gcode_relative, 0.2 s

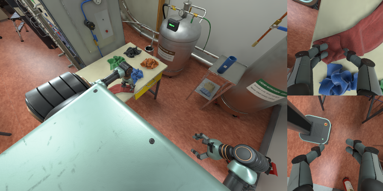R 321 -155 892, -5 42 -90, 96 25 7, 55, tips 0 -36 145, 12 35 147, -12 36 147. L 394 461 807, -1 6 -100, -26 96 6, 37, tips 0 28 145, 12 -26 146, -12 -26 146. Base. Head 40 60. Camera 103 44 1517, 38 32 -87, 64 -77 0

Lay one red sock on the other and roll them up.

T1 G91 G1 X0.1 Y-0.4 Z-0.1 A0.0 B0.0 C0.0 S54.9
T2 G91 G1 X0.4 Y-1.5 Z-1.7 A5.1 B1.3 C0.4 S36.6
